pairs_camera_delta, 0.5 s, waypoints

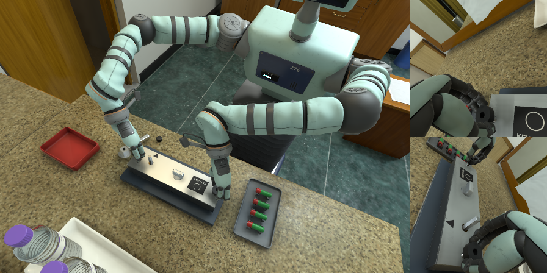R -205 48 652, -8 61 79, 54 69 -48, 22, tips 13 22 104, 20 56 106, 5 57 105. L 32 146 597, -8 61 79, -37 -75 55, 22, tips 12 -23 104, 20 -57 105, 6 -57 105. Base. Camera 646, 8 -61 -79

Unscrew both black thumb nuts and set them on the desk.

R: position x=-9 y=-10 z=-14 rotation rx=-0.9 ry=+7.3 rz=+9.4 grip=-15 thumb thumb_x=+0 thumb_y=+5 thumb_z=-1 index index_x=-1 index_y=-4 index_z=-1 middle middle_x=+0 middle_y=-2 middle_z=-1 | L: position x=+19 y=-28 z=-2 rotation rx=-2.1 ry=+15.5 rz=+19.7 grip=-15 thumb thumb_x=+2 thumb_y=-11 thumb_z=-3 index index_x=-1 index_y=+5 index_z=-1 middle middle_x=+0 middle_y=+4 middle_z=-2 | base forward=+0 left=+0 turn_left=+0.0
